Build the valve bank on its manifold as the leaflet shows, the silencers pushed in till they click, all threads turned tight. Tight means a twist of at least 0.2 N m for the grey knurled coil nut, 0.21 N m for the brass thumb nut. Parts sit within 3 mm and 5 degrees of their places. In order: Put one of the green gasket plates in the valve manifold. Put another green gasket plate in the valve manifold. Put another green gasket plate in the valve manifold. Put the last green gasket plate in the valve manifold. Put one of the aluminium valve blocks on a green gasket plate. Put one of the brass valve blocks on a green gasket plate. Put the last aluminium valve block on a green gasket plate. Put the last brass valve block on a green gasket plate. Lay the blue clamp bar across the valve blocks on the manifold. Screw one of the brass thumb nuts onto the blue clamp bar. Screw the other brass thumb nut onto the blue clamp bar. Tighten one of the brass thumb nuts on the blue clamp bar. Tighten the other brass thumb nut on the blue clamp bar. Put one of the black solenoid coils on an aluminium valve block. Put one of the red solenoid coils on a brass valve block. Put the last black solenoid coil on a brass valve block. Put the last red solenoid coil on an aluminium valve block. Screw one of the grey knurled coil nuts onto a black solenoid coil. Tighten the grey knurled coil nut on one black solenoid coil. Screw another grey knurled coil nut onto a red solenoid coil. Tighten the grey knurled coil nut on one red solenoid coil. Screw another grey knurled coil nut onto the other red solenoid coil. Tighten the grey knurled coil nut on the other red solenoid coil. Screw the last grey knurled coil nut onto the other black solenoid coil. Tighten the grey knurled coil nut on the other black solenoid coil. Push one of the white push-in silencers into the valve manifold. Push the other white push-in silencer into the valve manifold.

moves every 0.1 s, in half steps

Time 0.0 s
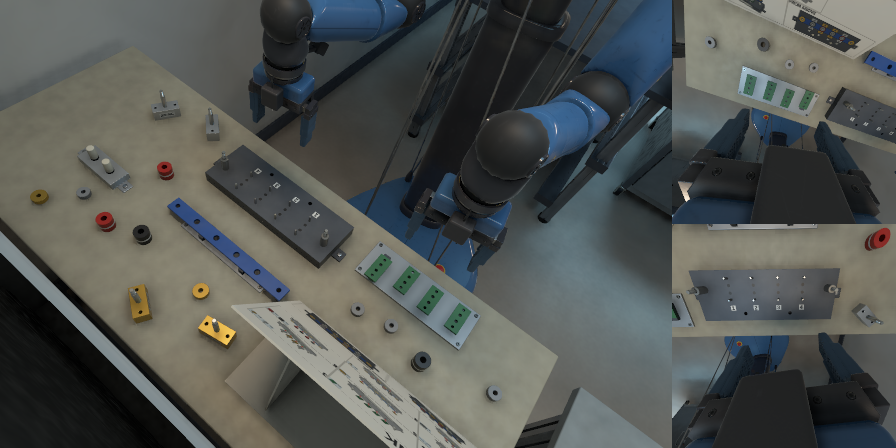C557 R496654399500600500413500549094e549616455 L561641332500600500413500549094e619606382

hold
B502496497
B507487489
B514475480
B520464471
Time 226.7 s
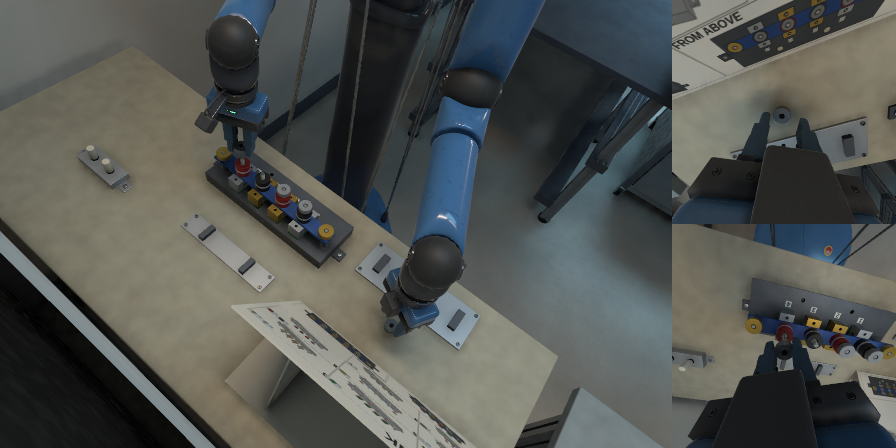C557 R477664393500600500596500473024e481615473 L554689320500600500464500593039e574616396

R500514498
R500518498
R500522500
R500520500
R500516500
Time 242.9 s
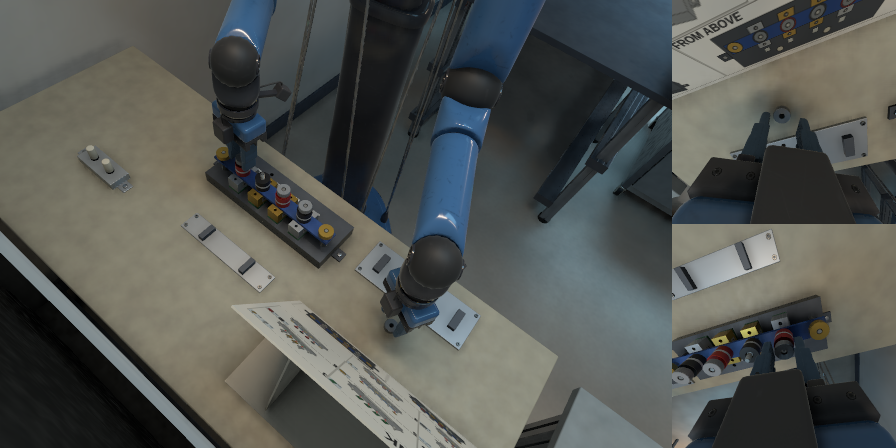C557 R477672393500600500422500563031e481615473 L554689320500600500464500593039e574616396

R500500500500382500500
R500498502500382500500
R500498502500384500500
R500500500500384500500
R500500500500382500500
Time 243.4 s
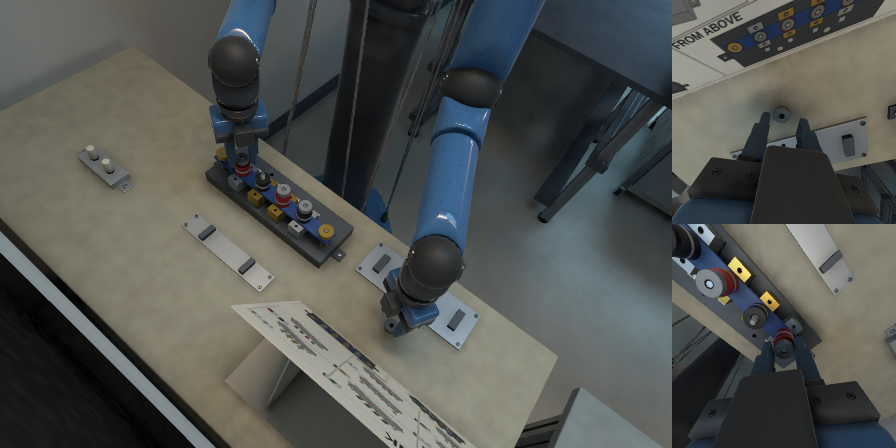C557 R477672393500600500410500457031e481615473 L554689320500600500464500593039e574616396

R500500500500382500500
R500500500500382500500
R500500500500382500500
R500500500500382500500
R500498500500382500500
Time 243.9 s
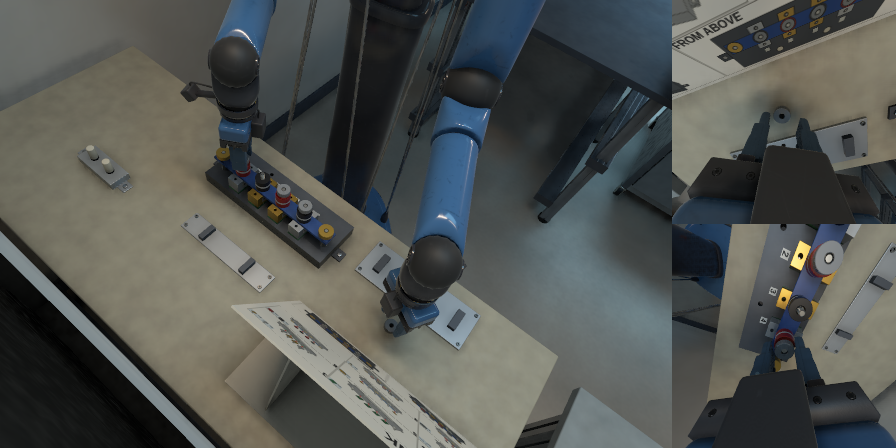C557 R477672393500600500500500400031e481615473 L554689320500600500464500593039e574616396

R500498500500384500500
R500500500498384500500
R500500500498382500484
R500500500500382502500
R500500500500400502500
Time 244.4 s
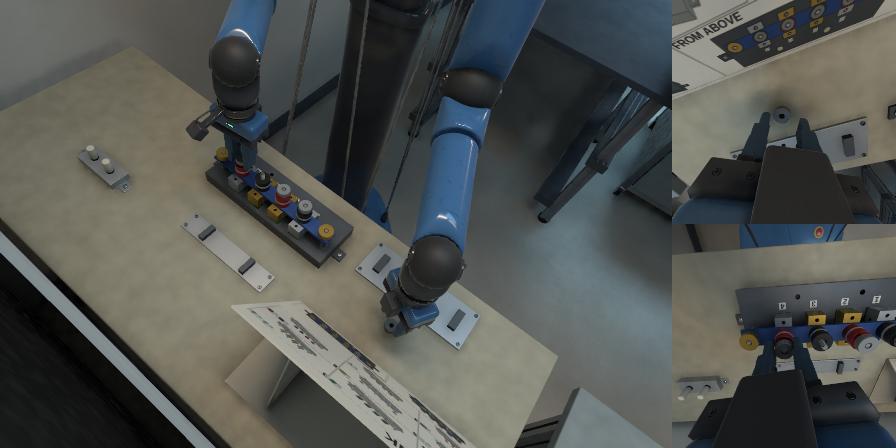C557 R477672393500600500589500455025e480615473 L554689320500600500464500593039e574616396

R500500500500482500500
R500500502500570500500
R500500500500610500500
R500500500500618500500
R500500500500618500500
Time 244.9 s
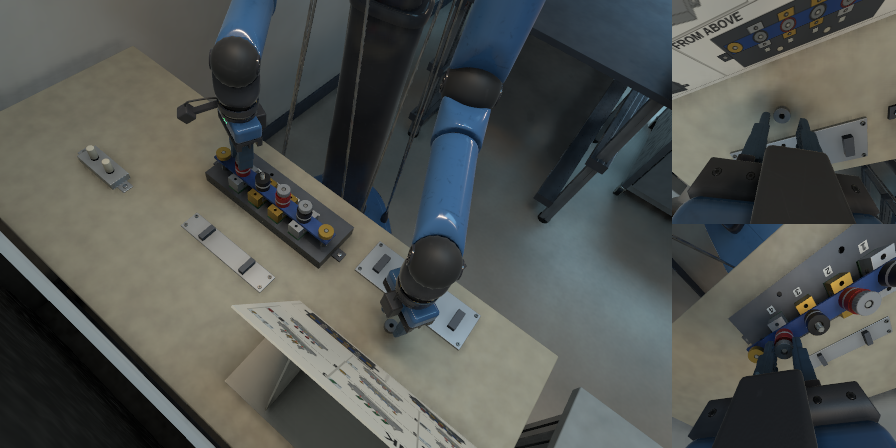C557 R477672393500600500537500407025e480615473 L554689320500600500464500593039e574616396

R500500500498618500500
R500500500498618500500
R500500500500618500500
R500500500500618500500
R500500500500618500500
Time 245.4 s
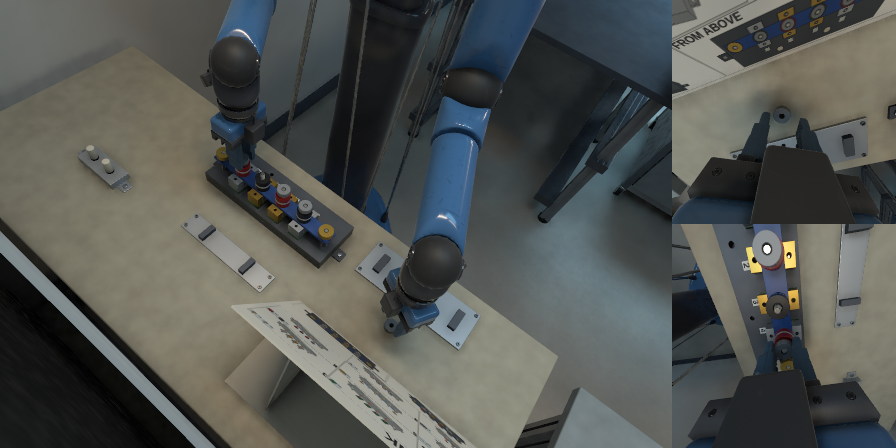C557 R477672393500600500432500427025e481615473 L554689320500600500464500593039e574616396

R500500500498618500500
R500500500498618500500
R500500500500618500500
R500500500500616500500
R500500500500618500500
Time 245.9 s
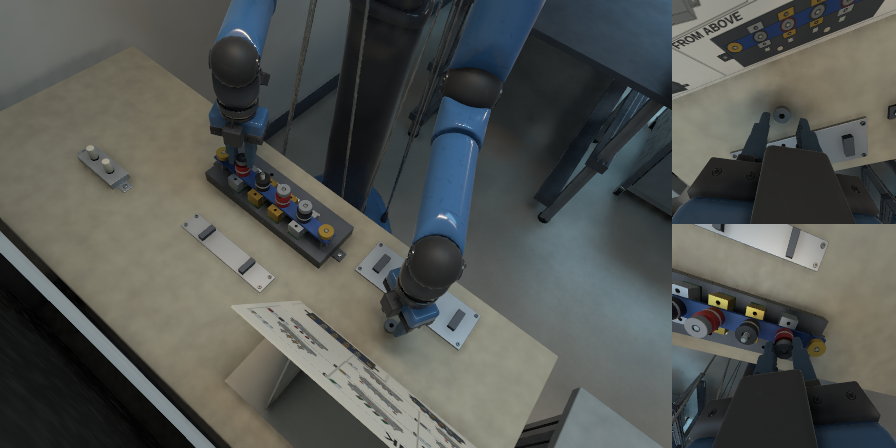C557 R478672393500600500404500529025e481615473 L554689320500600500464500593039e574616396

R500500500500618500500
R500500500500618500500
R500500500500616500500
R500500500500616500500
R500500500500618500500
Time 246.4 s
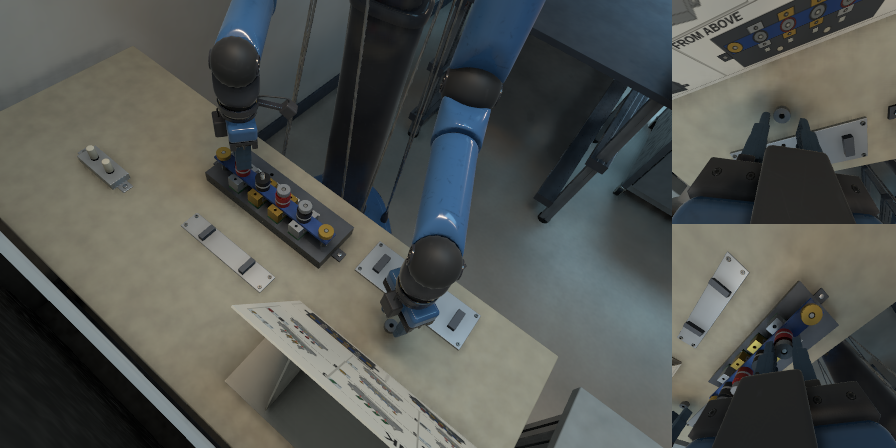C557 R478672393500600500474500597025e481615473 L554689320500600500464500593039e574616396

R500500500500618500500
R500500500500618500500
R500500502500618500500
R500500502500618500500
R500500502500618500500
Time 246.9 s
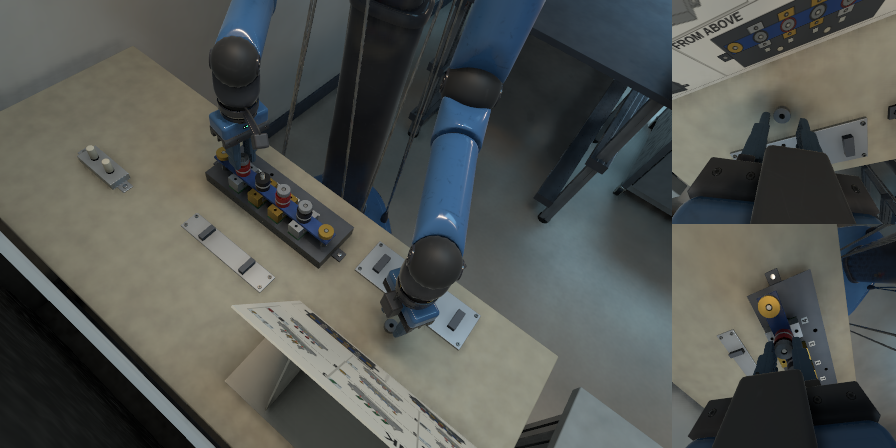C557 R478672393500600499583500556025e481615473 L554689320500600500464500593039e574616396

R500500500500610500500
R500500500502568500500
hold
R500500502500504500500
hold
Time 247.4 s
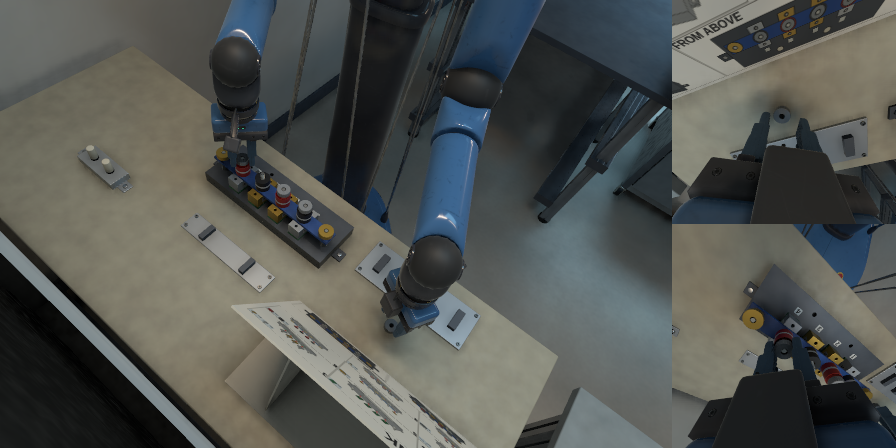C557 R477672393500600500598500517025e480615473 L554689320500600500464500593039e574616396

hold
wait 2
R500500500500498500510
R500500500500490500506
R500500500500450500500
R500500500502406500500
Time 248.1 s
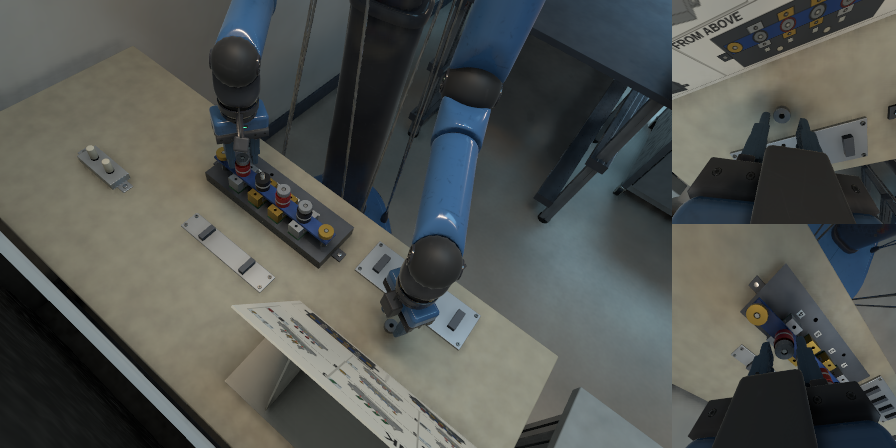C557 R477672393500600500590500543031e480615473 L554689320500600500464500593039e574616396

R500500500500386500500
R500498500500382500500
R500498500500382500500
R500500500500382500500
R500500500500384500500
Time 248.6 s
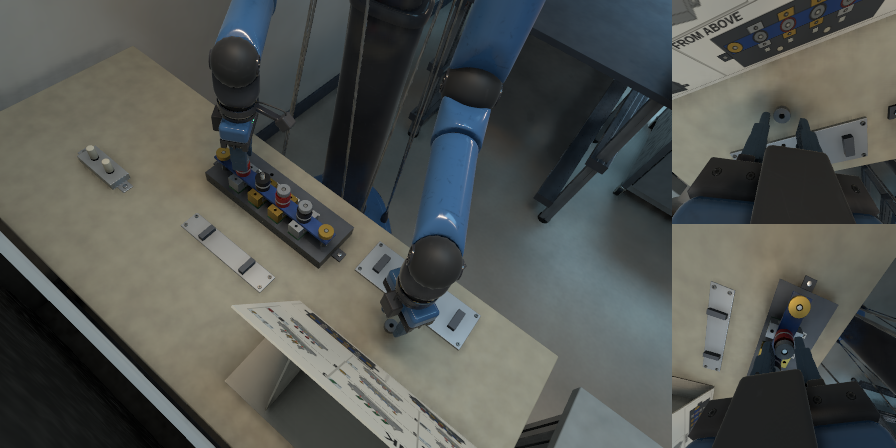C557 R477672393500600500500500600031e481615473 L554689320500600500464500593039e574616396

R500500500500384500500
R500500500500382500500
R500500500500382500500
R500500500500382500500
R500498500500382500500
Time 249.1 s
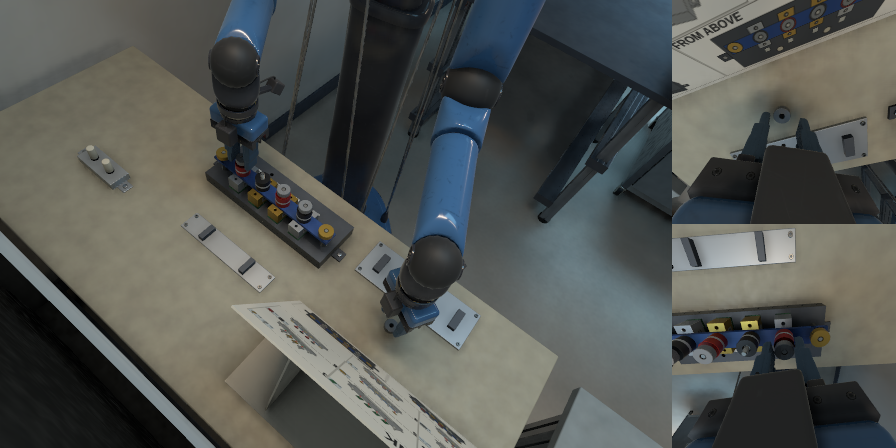C557 R477672393500600500410500544031e481615473 L554689320500600500464500593039e574616396

R500498500500384502500
R500500500500384502500
R500500502500382500500
R500500500500382500500
R500500500500382500500
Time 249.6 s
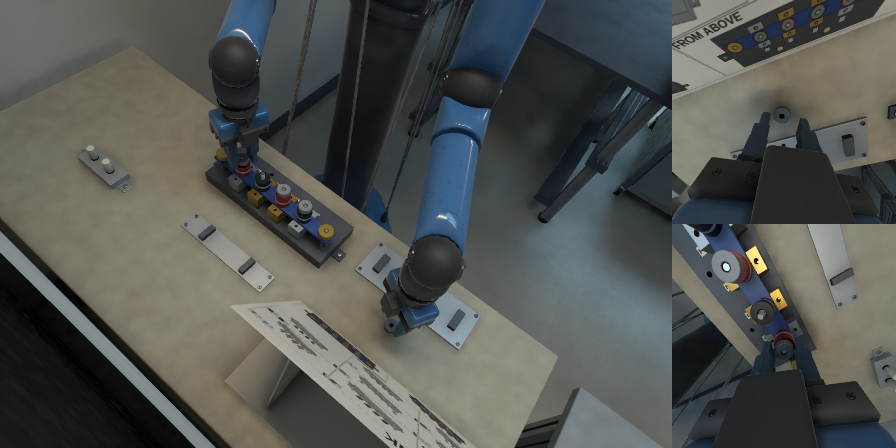C557 R477672393500600500415500447031e481615473 L554689320500600500464500593039e574616396

R500500500500384500500
R500500500500384500500
R500498500500382502500
R500498500500382502500
R500500502500382500484
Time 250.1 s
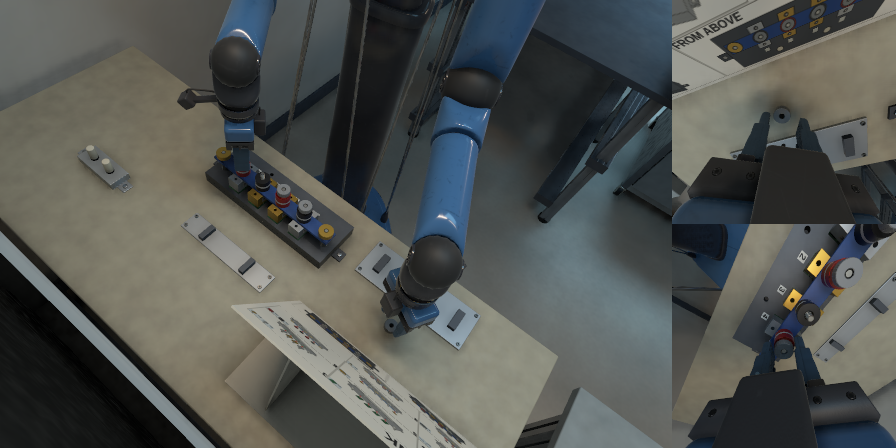C557 R477672393500600500511500401031e480615473 L554689320500600500464500593039e574616396

R500500500500382500500
R500500500500400500500
R500500500500482500500
R500500500500570500500
R500500500500610500500
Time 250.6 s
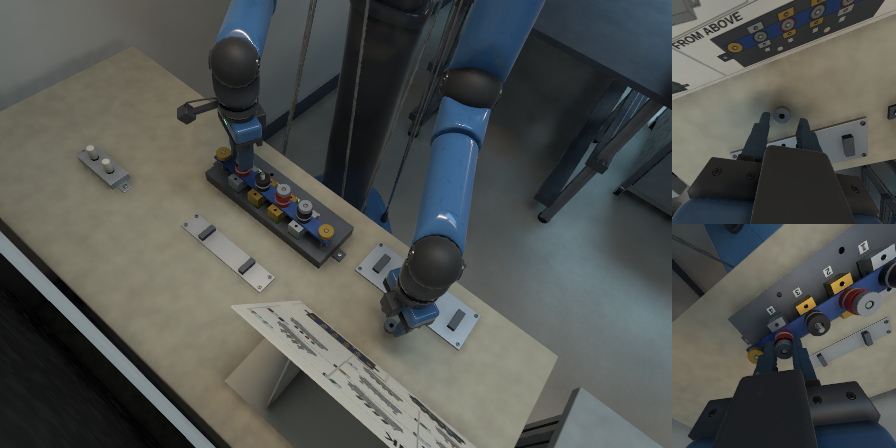C557 R477672393500600500537500407025e481615473 L554689320500600500464500593039e574616396

R500500500500618500500
R500500500500618500500
R500500500500618500500
R500500500500618500500
R500500500500618500500
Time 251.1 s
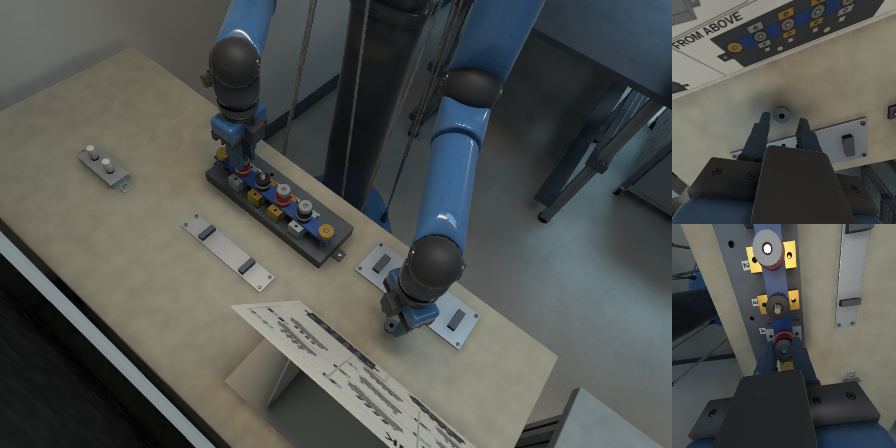C557 R477672393500600500441500419025e481615473 L554689320500600500464500593039e574616396

R500500500500618500500
R500500500500618500500
R500500500500618500500
R500500500500618500500
R500500500500618500500
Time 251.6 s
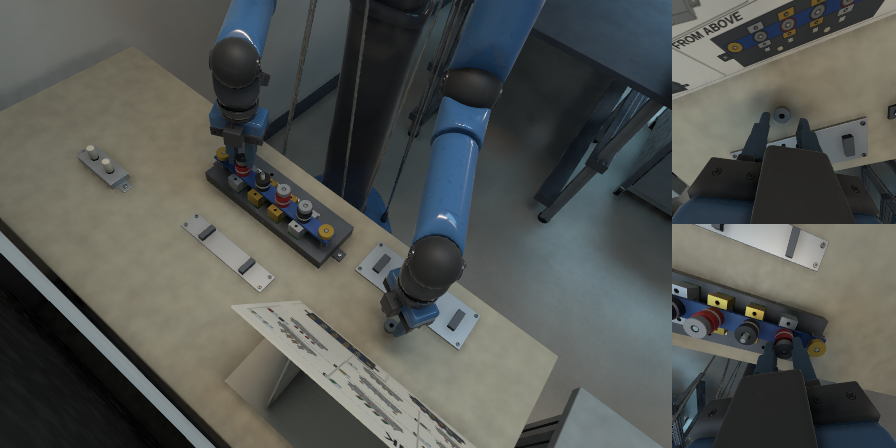C557 R478672393500600500402500519025e480615473 L554689320500600500464500593039e574616396

R500500500500618500500
R500500500500618500500
R500500500500618500500
R498500500500618500500
R498500500500618500500
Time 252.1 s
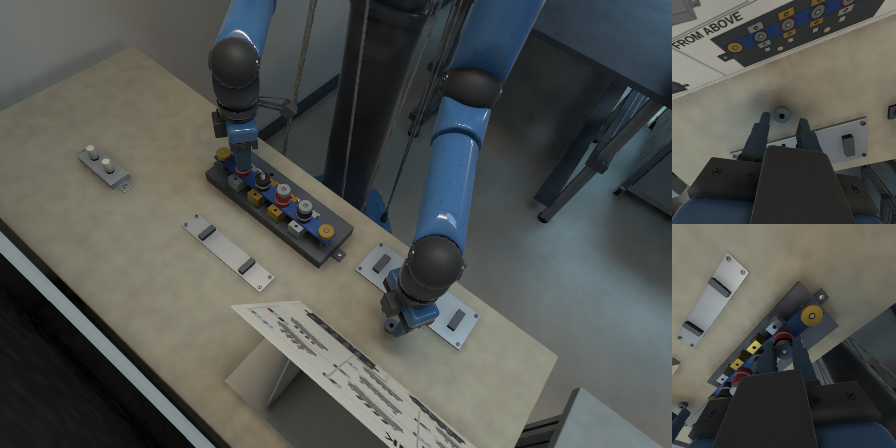C557 R477672393500600500484500599025e481615473 L554689320500600500464500593039e574616396

R500500500500620500500
R500500500500622500500
R500500500500620500500
R500500500500622500500
R500500500500620502500
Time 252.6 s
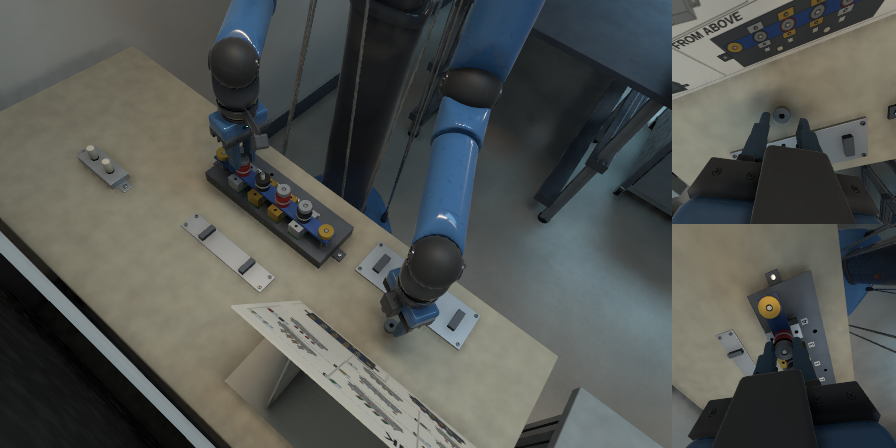C557 R477672393500600500582500557025e481615473 L554689320500600500464500593039e574616396

R500500500500612502500
R500500500500572500500
hold
hold
hold
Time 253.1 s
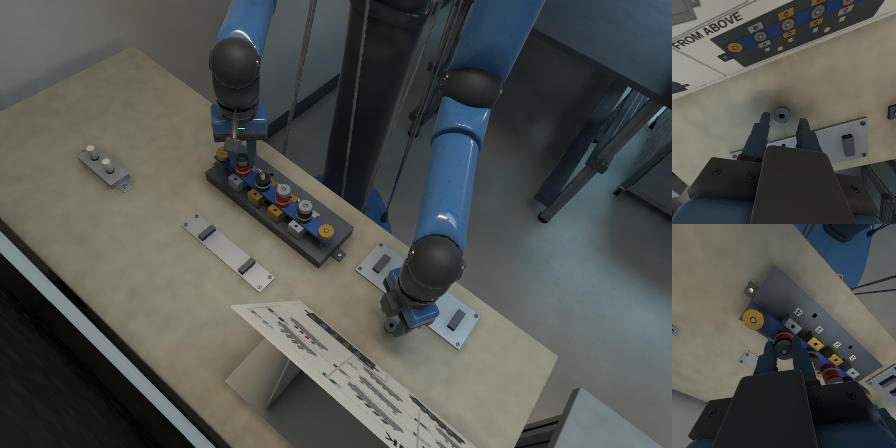C557 R477672393500600500598500519025e481615473 L554689320500600500464500593039e574616396

R500500500500502500510 L496506496
R500498500 L495512492
L497518494
L500522498
L500520502
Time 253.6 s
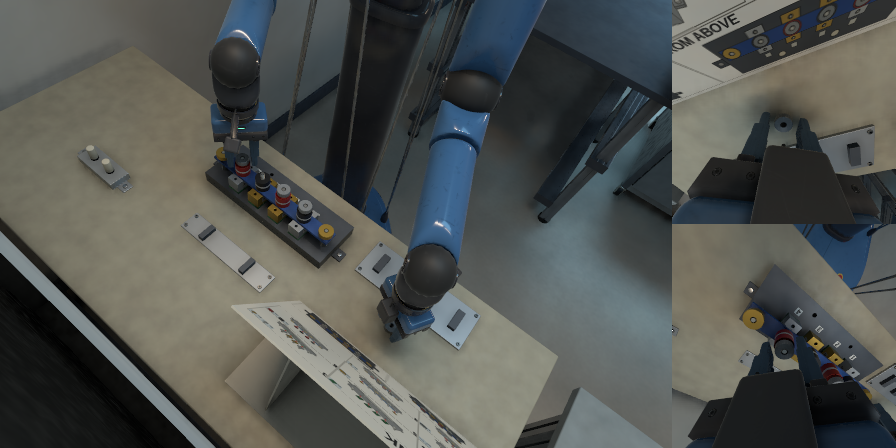C557 R477672393500600500598500519035e480615473 L553693319500600500464500593039e574616394

L500514500
L500508500
hold
hold
L500498500500500500475
L500500500
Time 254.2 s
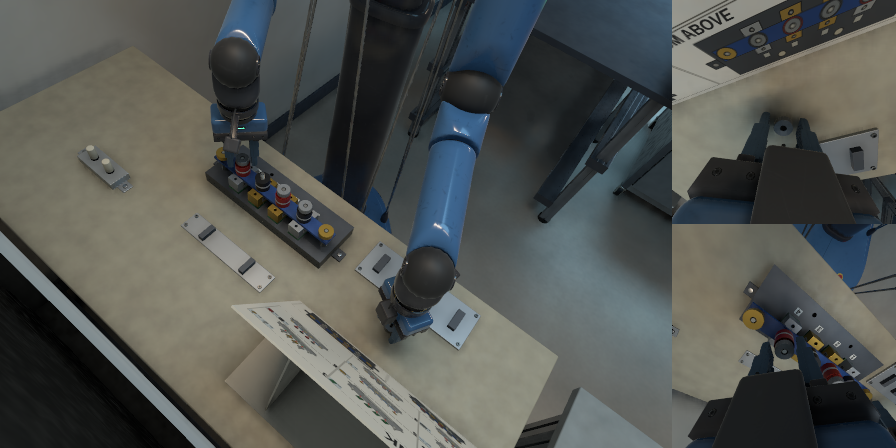C557 R477672393500600500598500518035e480615473 L553695319500600500464500593039e573615393

hold
hold
hold
hold
hold
hold
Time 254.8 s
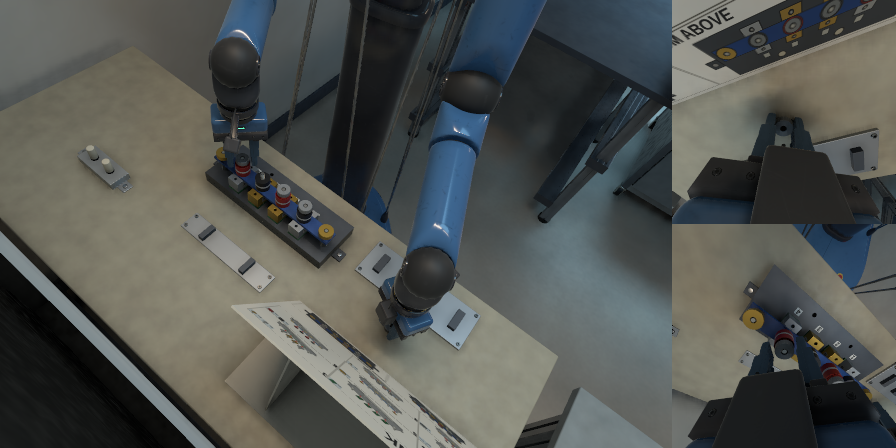C557 R477672393500600500598500518035e480615473 L553696319500600500464500593024e573615393

R498478500 L500478500
R494456501500494500494 L498454504500496500500
R473456506500476500500 L486442517500482500500
R449468510500458500500 L473442530502466500500
R427488512500440500500 L456450544502446500500
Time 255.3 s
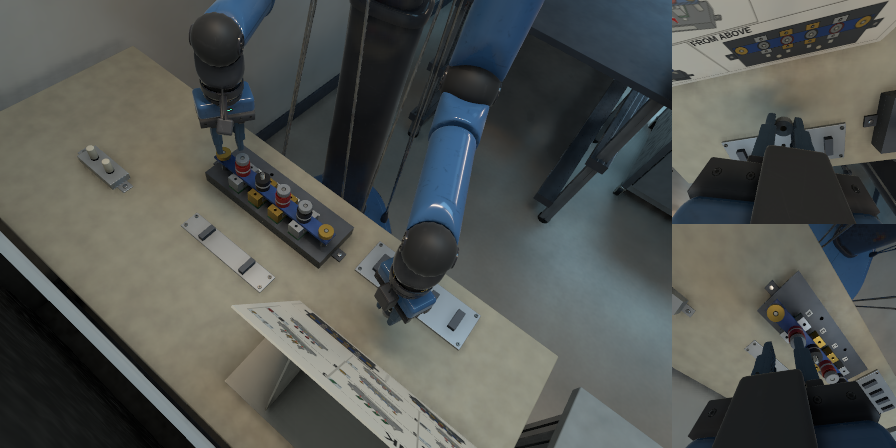C557 R469663394500600500591500540029e482615472 L549683323500600500447500585024e574616398

R413504512500428500500 L443464557502432500500
R406512514500424502500 L438470563500426500500
R404512514500422502500 L438472565502422500500
R404510514500420502500 L440472565502422500500
R404510514500418502500 L438470565502420502500
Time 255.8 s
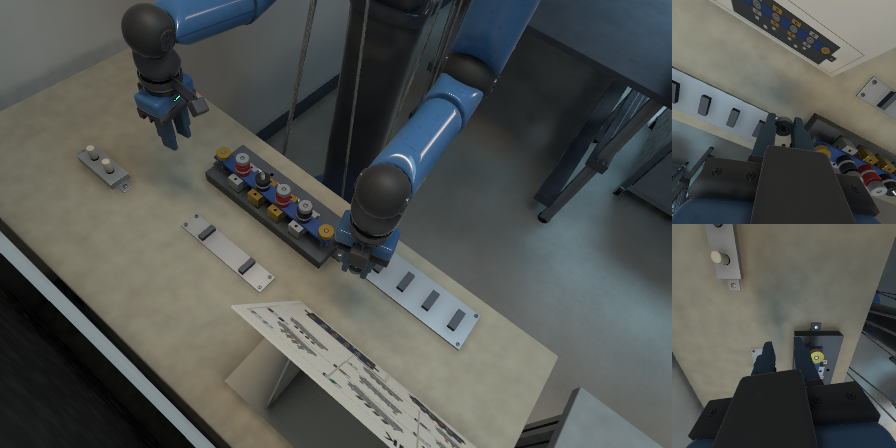C557 R444666398501600499540500592029e487616466 L532674340501600500404501529024e576617406

R400512515500416502500 L436470567502418502500
R398512515502416502500 L434470568502416500500
R396512515502414502500 L432468568500416500500
R394512515500412502500 L430468568500416500500
R396512515500414502500 L432468568502414502500
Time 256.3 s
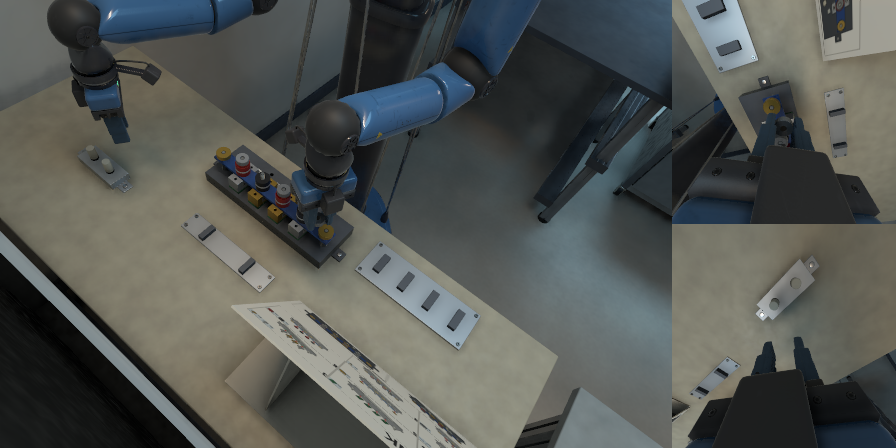C557 R416669402501600499461501592029e479617453 L513665358501600499412500452024e576617407

R402514516502418502500 L432468570502414502500
R417522513502430502500 L432468570502416502500
R439536509500450502500 L434468570502416500500
R464542503500470502500 L436468567502418500500
R486538501 L438472563502422500500
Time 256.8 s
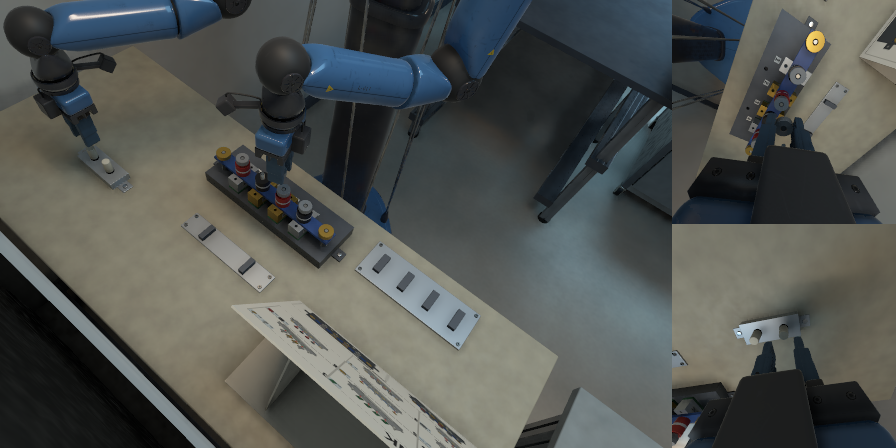C557 R399678404500600500422500563029e467616446 L495656377500600500472500404024e569616405

R498524500 L449490552500436500500
L462514539500454500500
R502502500 L478528522502472502500
L491530509502488502500
L500522502
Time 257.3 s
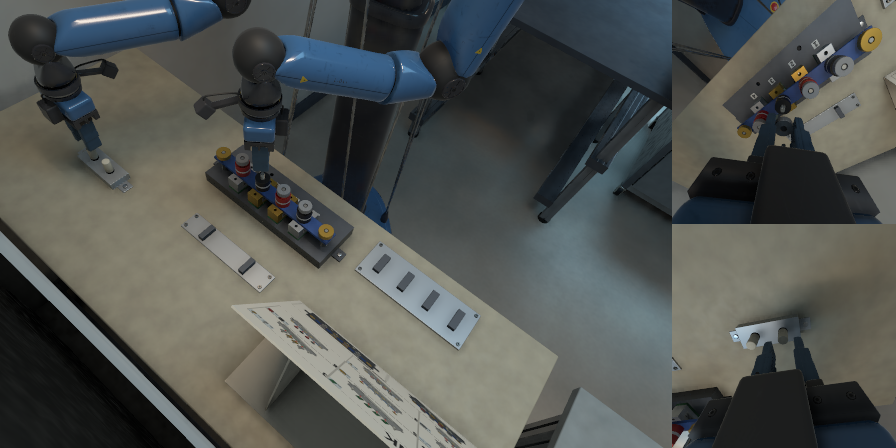C557 R399680404500600500422500563029e467616446 L488661384500600500503500400024e564616405

L502510500500500500500
L500502500
hold
hold
hold
L502508502
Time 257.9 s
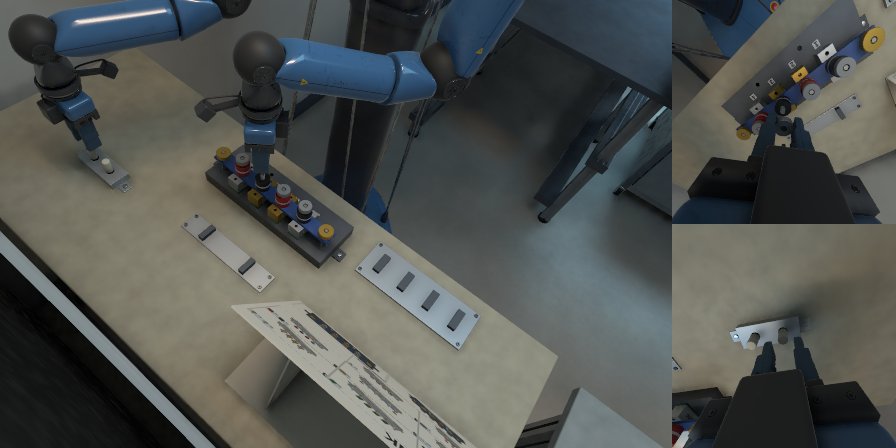C557 R399680404500600500422500563029e467616446 L488662384500600500503500400024e564616405

L502516504
L502516504
L500512502
L500516500
L500522500
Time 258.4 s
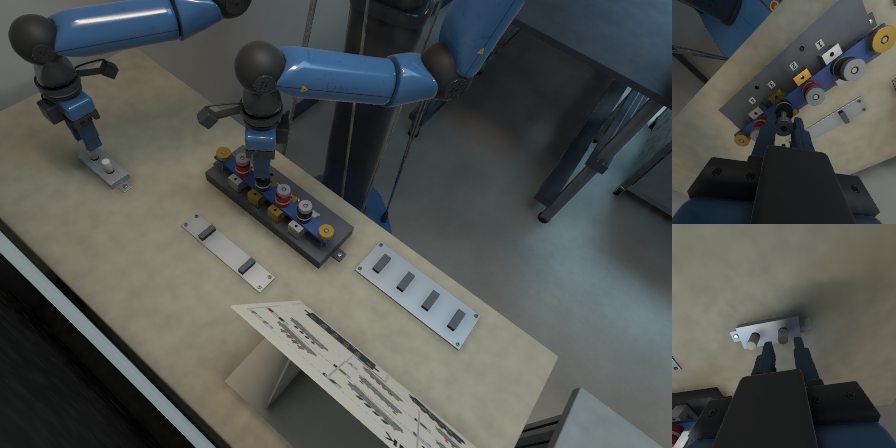C557 R399680404500600500422500563029e467616446 L488667384500600500503500400024e565616405

L500522500
L500516500
L500514500
L500512500500508500500
L500508500500550500500
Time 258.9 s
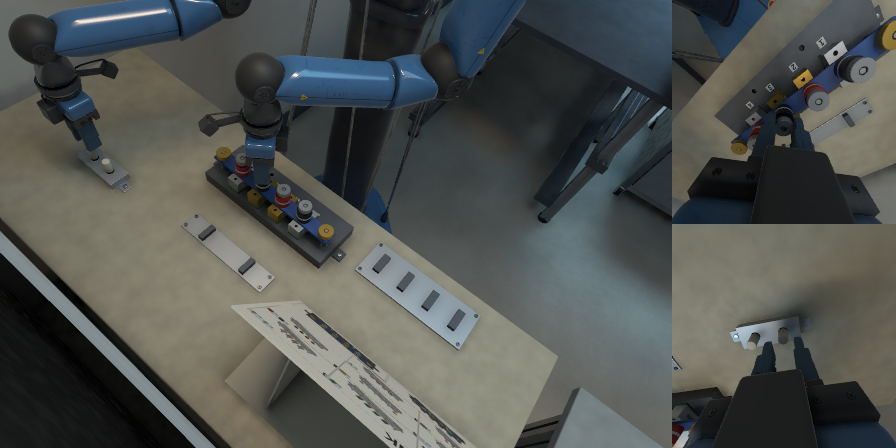C557 R399680404500600500422500563029e467616446 L488671384501600500495500400024e565616405

L500502500500594502500
L500502500500614502500
L500502500500618500500
L500502502500618500500
L500502502500618500500
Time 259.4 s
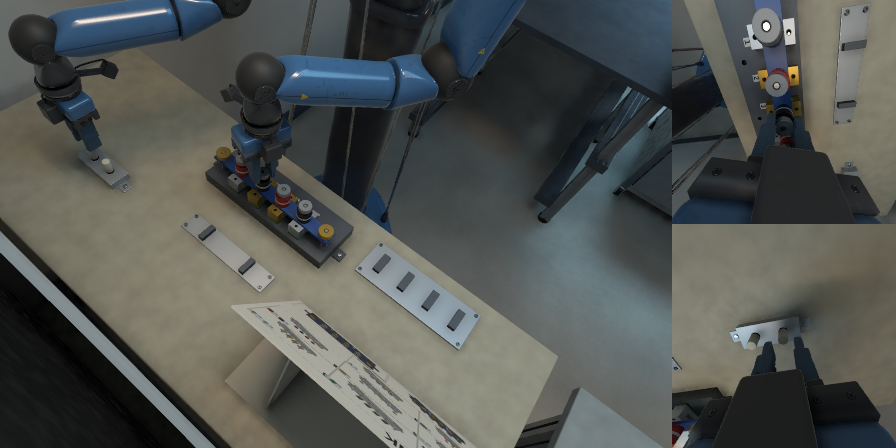C557 R399680404500600500422500563029e467616446 L488671384500600500410500456024e565616405

L500502502500618500500
L500502502500620500500
L500502502502620500500
L500502500502618500500
L502502500500618500500
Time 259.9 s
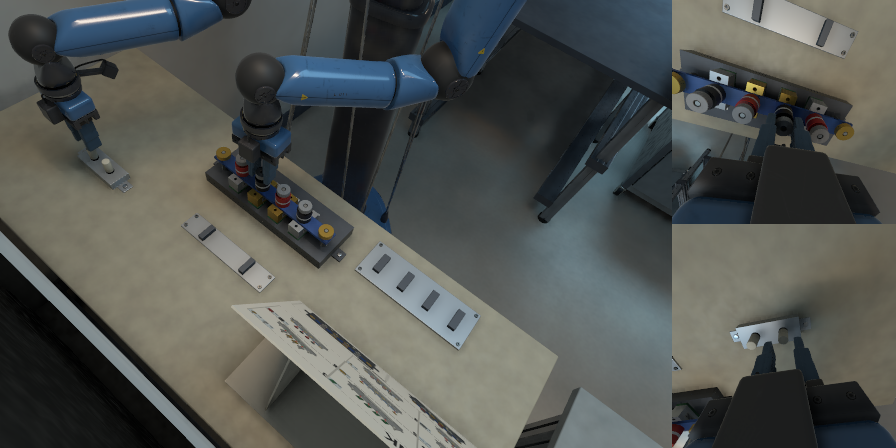C557 R399680404500600500422500563029e467616446 L488671384500600500415500553024e565616405

L502502502500618500500
L500502502500618500500
L502502500500618500500
L502502500500618500500
L502502500500618500500
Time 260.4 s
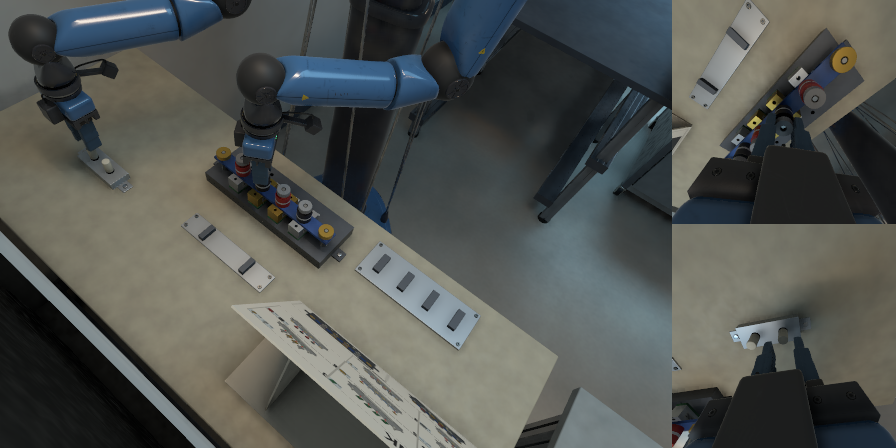C557 R399680404500600500422500563029e467616446 L488671384500600500522500598024e565616405

L500502500498618500500
L500502500498618500500
L500502500500618500500
L500502500500618500500
L500500500498618500500
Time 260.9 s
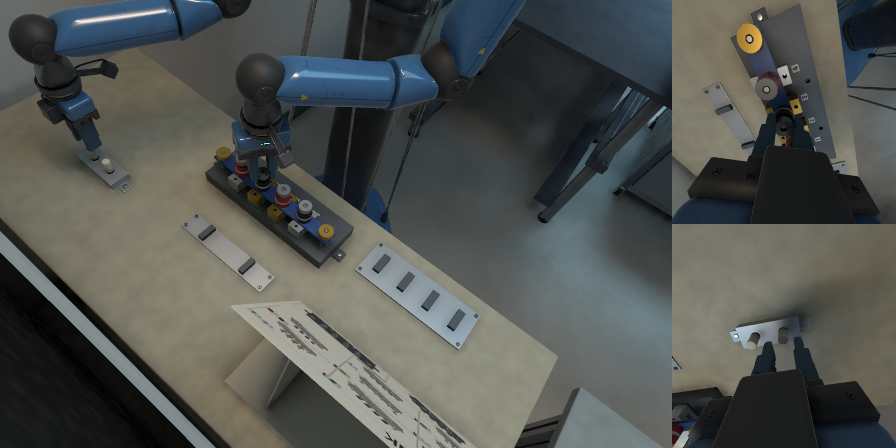C557 R399680404500600500422500563029e467616446 L488671385500600500594500533024e565616405

L500500500498618500500
L500500500500618500500
L500500500500618500500
L500500500500618502500
L500500500500610502500
